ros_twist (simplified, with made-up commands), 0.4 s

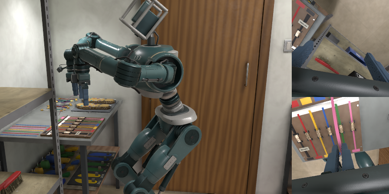R 391 -194 173, -5 4 -100, -45 -90 -1, 7. L 401 162 231, 0 0 -100, 0 100 0, 110. Base. Camera 582 1465 582, -33 -91 -26, -94 34 0

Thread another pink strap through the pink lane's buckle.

right_twist: {linear: {x: -0.215, y: 0.002, z: -0.006}, angular: {x: 0.12, y: 0.23, z: 0.00}}
right_gripper: {position: 0.007}
left_twist: {linear: {x: 0.000, y: 0.000, z: 0.000}, angular: {x: 0.00, y: 0.00, z: 0.00}}
left_gripper: {position: 0.110}
cmd_vel: {linear: {x: 0.000, y: 0.000}, angular: {z: 0.000}}
